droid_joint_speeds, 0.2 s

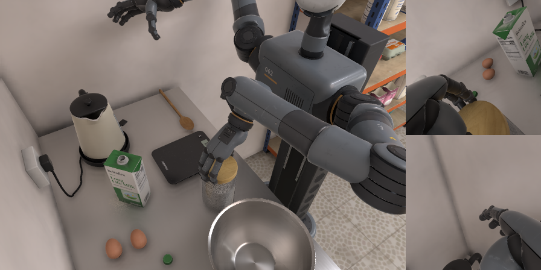R joints 63 134 -24 127 -85 68 -63, 458 -298 434, 72 27 -64, 39 -92 5, 96, tips 16 -37 106, 32 130 106, 6 131 108, -21 131 104. L joints 103 67 -77 133 -104 91 -78, 402 67 183, 1 1 -100, -97 -24 -1, 90, tips 17 11 122, 28 -94 125, 6 -97 125, -17 -91 121. Torso joints 675. Camera 681 470 830, -34 -59 -73, -86 51 -1

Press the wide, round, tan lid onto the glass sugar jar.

[-0.04, -0.03, 0.02, -0.02, -0.02, 0.01, 0.01, 0.00, 0.000, 0.000, 0.000, 0.000, 0.000, 0.000, 0.000, 0.000, 0.000, 0.000, 0.000, 0.000, -0.06, -0.03, -0.06, 0.01, -0.10, -0.03, 0.04, 0.21, 0.000, 0.000, 0.000, 0.000, 0.000, 0.000, 0.000, 0.000, 0.000, 0.000, 0.000, 0.000, -0.001]
